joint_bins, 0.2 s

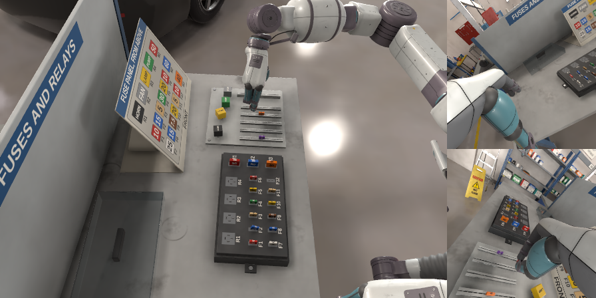R joints 141 79 -95 98 129 -74 -58, 665 -428 104, 3 9 -100, 26 96 9, 0, tips 21 47 153, 25 68 154, 9 55 79. L joints 151 70 -67 136 -84 101 -114, 501 247 288, 0 0 -100, -100 0 0, 119, tips 22 14 152, 30 -130 154, 6 -130 154. Torso joints 280. Camera 740 411 905, 1 -63 -77, -100 -4 1

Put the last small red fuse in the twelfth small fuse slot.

135 125 122 147 124 141 146 0 128 128 128 128 128 128 128 128 128 129 128 128 127 128 129 128 255 128 128 128 128 128 128 128 128 128 127
